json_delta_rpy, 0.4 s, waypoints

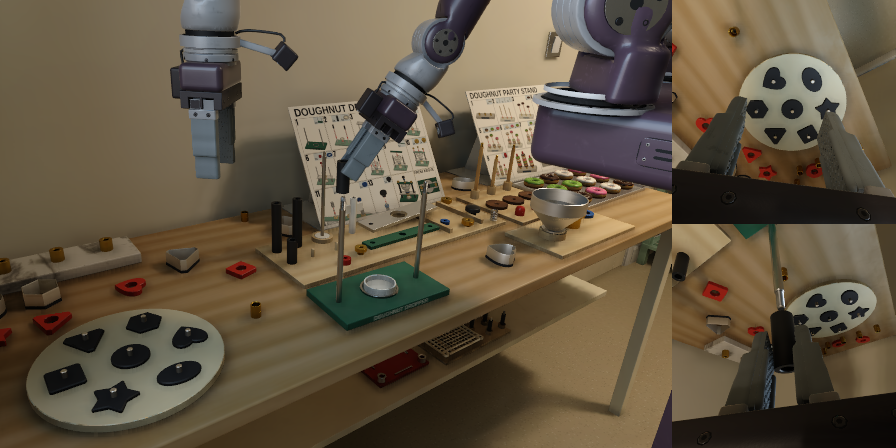R 369 261 255, 31 45 -84, -82 57 0, 20. L 406 479 297, 0 1 -100, -64 77 0, 61. Base. Camera -142 841 480, 63 -68 -38, -72 -69 3

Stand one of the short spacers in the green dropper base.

{"right": {"position": {"x": -0.9, "y": 0.2, "z": -10.3}, "rotation": {"roll": -0.1, "pitch": 0.0, "yaw": 0.0}, "grip": 0.15}, "left": {"position": {"x": 0.3, "y": 0.1, "z": -0.2}}, "base": {"forward": 0.2, "left": 0.2, "turn_left": 0.0}}
